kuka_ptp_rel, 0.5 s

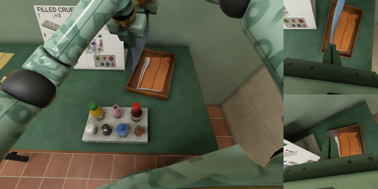R joints 112 13 -111 52 -123 87 -134, 717 -189 1044, 43 -26 -87, -50 -87 1, 2. L joints 80 -8 -53 76 87 -126 77, 563 -95 1045, 36 -21 -91, -50 -87 0, 2. Torso joints 302. Base. Head -15 56. Camera 149 -19 1325, 54 -14 -83, -26 -97 0

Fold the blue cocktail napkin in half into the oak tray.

R: PTP_REL {A1 -6.36, A2 -0.91, A3 -0.30, A4 -3.52, A5 -0.99, A6 -5.76, A7 2.73}
R: GRIP(5.4)
L: PTP_REL {A1 -5.44, A2 -0.04, A3 -2.65, A4 -2.92, A5 -9.61, A6 10.03, A7 -7.33}
L: GRIP(0.0)
